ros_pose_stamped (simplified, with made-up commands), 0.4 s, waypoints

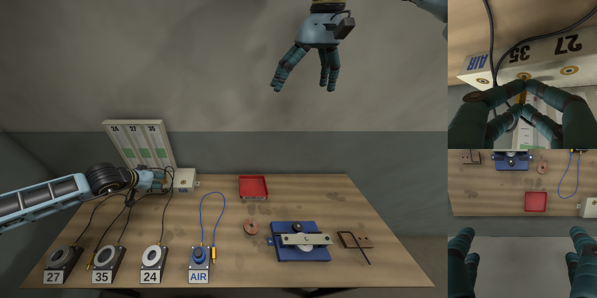R 532 -203 457, 0 0 -100, 0 100 0, 112, tips 19 -66 131, 19 66 131, -19 66 131, -19 -66 131. L 517 256 93, 59 -26 -77, 35 94 -5, 0, tips 19 10 128, 19 -4 128, -19 -6 130, -19 6 130. Base. Camera 138 0 581, 75 -1 -66, -1 -100 0
right_pose: {position: {x: 0.5319, y: -0.2033, z: 0.4572}, orientation: {x: 0.000, y: -1.000, z: 0.001, w: 0.001}}
right_gripper: {position: 0.1117}
right_thumb: {thumb_x: 0.0186, thumb_y: -0.0658, thumb_z: 0.1312}
right_index: {index_x: 0.0186, index_y: 0.0657, index_z: 0.1312}
right_middle: {middle_x: -0.0186, middle_y: 0.0657, middle_z: 0.1312}
right_ring: {ring_x: -0.0186, ring_y: -0.0657, ring_z: 0.1312}
left_pose: {position: {x: 0.5168, y: 0.2556, z: 0.0927}, orientation: {x: 0.156, y: 0.926, z: -0.084, w: 0.332}}
left_gripper: {position: 0.0000}
left_thumb: {thumb_x: 0.0186, thumb_y: 0.0104, thumb_z: 0.1283}
left_index: {index_x: 0.0186, index_y: -0.0038, index_z: 0.1276}
left_middle: {middle_x: -0.0186, middle_y: -0.0061, middle_z: 0.1300}
left_ring: {ring_x: -0.0186, ring_y: 0.0061, ring_z: 0.1300}
base: {forward: 0.0000, left: 0.0000, turn_left: 0.000}

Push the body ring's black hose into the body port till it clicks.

right_pose: {position: {x: 0.5320, y: -0.2032, z: 0.4572}, orientation: {x: 0.000, y: -1.000, z: 0.000, w: 0.001}}
left_pose: {position: {x: 0.5167, y: 0.2556, z: 0.0925}, orientation: {x: 0.156, y: 0.927, z: -0.084, w: 0.332}}
left_gripper: {position: 0.0186}
left_thumb: {thumb_x: 0.0186, thumb_y: 0.0170, thumb_z: 0.1312}
left_index: {index_x: 0.0186, index_y: -0.0173, index_z: 0.1309}
left_middle: {middle_x: -0.0186, middle_y: -0.0181, middle_z: 0.1310}
left_ring: {ring_x: -0.0186, ring_y: 0.0170, ring_z: 0.1308}
base: {forward: 0.0001, left: 0.0000, turn_left: 0.000}
